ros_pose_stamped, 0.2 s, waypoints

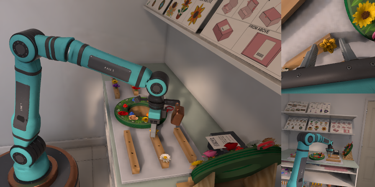R 712 -136 897, 0 0 -100, 18 98 0, 54. Base. Camera 629 -953 1499, 2 89 -46, 100 0 4
pose: {position: {x: 0.7119, y: -0.1363, z: 0.8972}, orientation: {x: -0.090, y: -0.996, z: 0.001, w: 0.001}}
gripper: {position: 0.0538}
base: {forward: 0.0000, left: 0.0000, turn_left: 0.000}

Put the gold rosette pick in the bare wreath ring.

pose: {position: {x: 0.7119, y: -0.1366, z: 0.8959}, orientation: {x: -0.091, y: -0.996, z: 0.000, w: 0.002}}
gripper: {position: 0.0328}
